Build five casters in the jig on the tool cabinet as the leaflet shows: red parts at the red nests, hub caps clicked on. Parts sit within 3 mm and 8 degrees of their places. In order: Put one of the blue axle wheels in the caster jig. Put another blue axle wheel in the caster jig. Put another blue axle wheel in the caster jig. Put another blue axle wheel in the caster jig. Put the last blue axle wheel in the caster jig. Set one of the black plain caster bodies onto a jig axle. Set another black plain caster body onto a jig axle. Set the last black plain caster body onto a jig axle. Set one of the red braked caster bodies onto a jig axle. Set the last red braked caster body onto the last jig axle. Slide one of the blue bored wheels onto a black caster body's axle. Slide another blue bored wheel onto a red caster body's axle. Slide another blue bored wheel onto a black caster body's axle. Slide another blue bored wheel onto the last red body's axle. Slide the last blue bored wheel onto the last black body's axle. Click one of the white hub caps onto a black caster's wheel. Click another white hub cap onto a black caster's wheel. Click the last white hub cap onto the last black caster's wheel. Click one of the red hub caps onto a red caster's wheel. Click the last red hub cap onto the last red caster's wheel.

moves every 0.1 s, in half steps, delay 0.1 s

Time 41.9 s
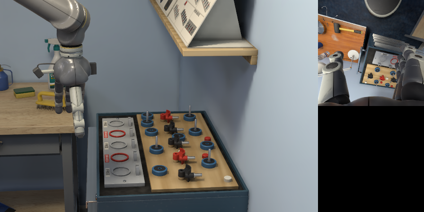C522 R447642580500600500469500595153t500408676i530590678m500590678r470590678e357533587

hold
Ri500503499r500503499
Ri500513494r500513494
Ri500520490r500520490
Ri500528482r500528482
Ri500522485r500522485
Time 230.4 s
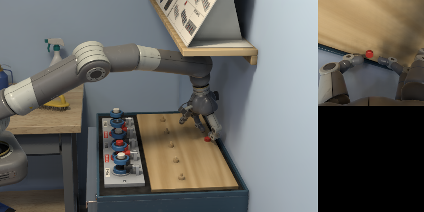C522 R551698685517598514450497587035t500469658i530625657m500528660r470625657e454616627

R503500500
hold
hold
hold
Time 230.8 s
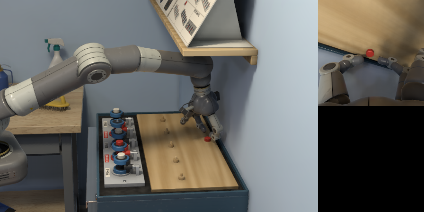C522 R552698685518597514450497586035t500469658i530625657m500528660r470625657e454616627

hold
hold
R501498498
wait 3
R500510500
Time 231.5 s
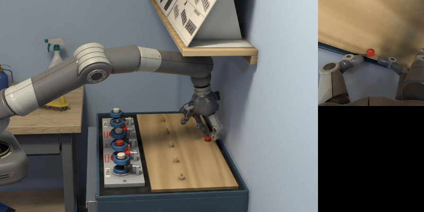C522 R552698685518597514450497586035t500469658i530625657m500528660r470625657e454616627

R500518497498502499500
R500522497
R500518500
R499514502
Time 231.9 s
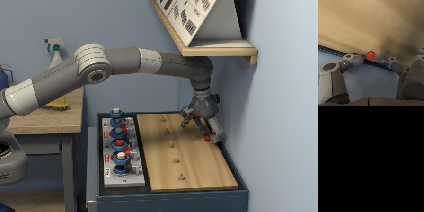C522 R552701684519597513451498587035t500469658i530625657m500528660r470625657e455617626

R500510500
hold
hold
hold
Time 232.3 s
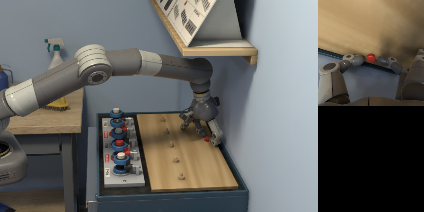C522 R552703684519597513451498587035t500470658i530625657m500528660r470625657e455617626

hold
Rt500501501
R499502502
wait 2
Rt500505500m500495500
hold
Rm500495500
Rt500503500m500495500
Rm500495500
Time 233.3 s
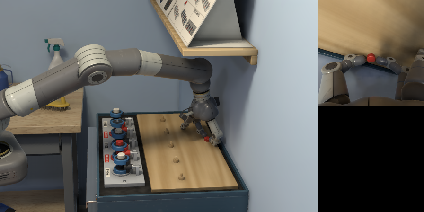C522 R552703684519597513451498587026t500474658i530625657m500523660r470625657e455617626

Rt500503500m500495500
Rt500503500m500495500
Rt500499500m500499500
Rt500501499i500499501m500497498r500498502
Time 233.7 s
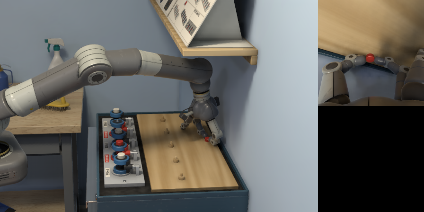C522 R552703684519597513451498587020t500475658i530625657m500519661r470625657e455617626

Rt500502499i500495505m500496497r500493506
Ri500491507
R500502500t500503499i500491507m500496498r500492506
Rm500496499r500492506
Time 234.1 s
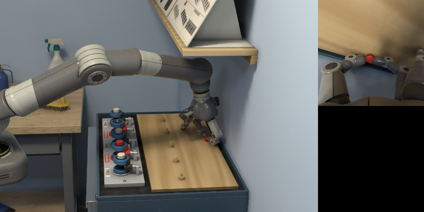C522 R551703685518597513451497587020t500475657i530622659m500518659r470619662e455617626

Rt500503499i500492506r500492506
Rr500492505
R502498497t500503499r500492505
R502492497
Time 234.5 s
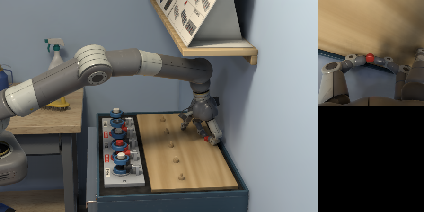C522 R551703685518597514451497587019t500475657i530620661m500518660r470609669e455618626

R502486497i500492506m500495498r500493504
R501482498t500503499i500492506r500494503
R489476502498498499500i500492505
R466468505500494500500i500492505m500497499r500501499
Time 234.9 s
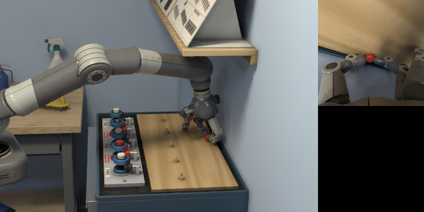C522 R551700684518597513450498587019t500475657i530612667m500517660r470602673e454615626

R441462506500488500500i500496502r500505497
R420460507500484500500t500502500i500501500r500507496
R406464512500482500500r500506497
R402470511499480502500e446442465
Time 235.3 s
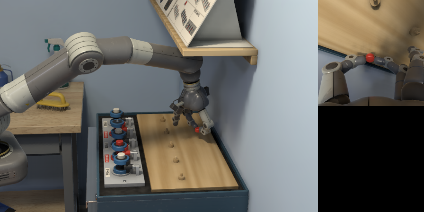C522 R537692686518597515442498582019t500475658i530608670m500518660r470606670e444601620

R400476510500480503500t500503499m500496498
R400480510500480503500m500495498r500498501
R398478513500480503500t500504499i500499501r500496502
R398478513500480503500i500498501m500494498r500495503
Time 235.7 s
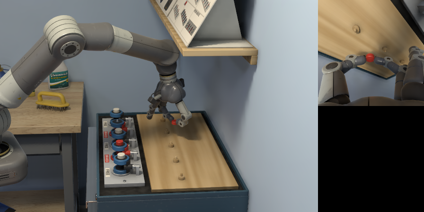C522 R515687688516597517430499572019t500475658i530609669m500518660r470608669e431590614

R399480512500480503500r500495503
R399482512500480503500r500495503
R398488513499480502500i500497502
R398498513499480502500t500504498i500496502e443470490
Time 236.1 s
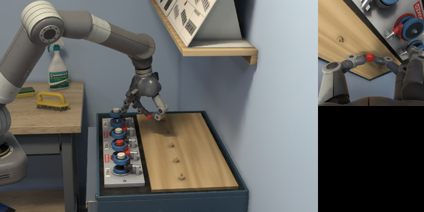C522 R492683691513597519420499561019t500476658i530607670m500518660r470602673e416580612

R406504512500482503500
R418508509500484503500
R437508508500486503500i500497501r500499500
R458508506t500503499i500498501m500495498
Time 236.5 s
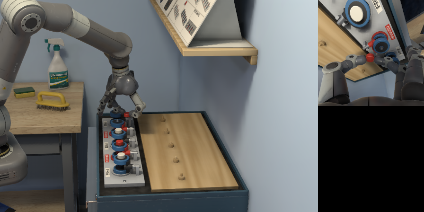C522 R473684693510597520413499550019t500476658i530603673m500518661r470601673e406575611

R476506502502496501500i500500499r500501499
R486506502502496501500t500502499i500503498m500496498r500504498
R494502501i500506497r500506497
Ri500507497r500507496
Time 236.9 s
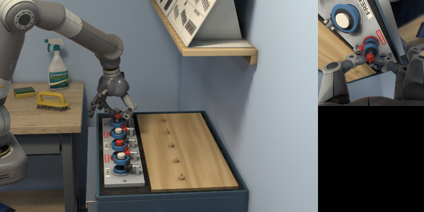C522 R467685694509597521412498547019t500476658i530602672m500518661r470602672e404575611

R500500500i500505497r500506497
hold
Ri500502499r500503498
hold
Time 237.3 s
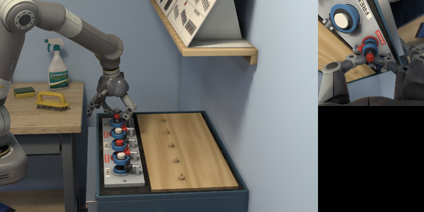C522 R467685694509597521412498547019t500476658i530610668m500518661r470609669e404575611

hold
R498506499
R498512499
R498514499i500501499
R500512500
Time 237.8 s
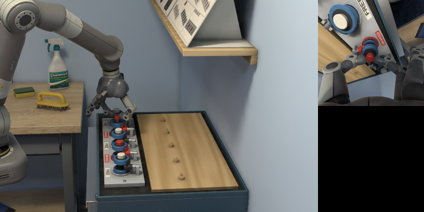C522 R467687694509597521411498546019t500476658i530610668m500518661r470610668e405575611

R500510500
R500510500
R500510500
R500510500
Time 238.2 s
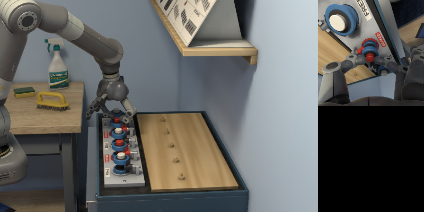C522 R467689694509597521411498546019t500476658i530611668m500518660r470610668e407576611

hold
R500504500
R500498500i500498501r500499501
R500492500i500496502m500495498r500497502
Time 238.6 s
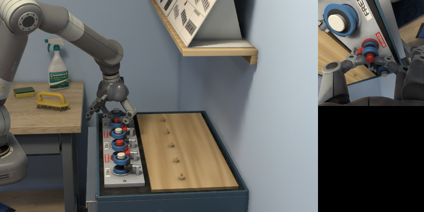C522 R467689694509597521411498546019t500476658i530611668m500518660r470610668e407576611

R500492500t500503499i500495503r500495503
Rm500496498r500496502
Ri500500501r500499500
R500498500i500502499r500502499
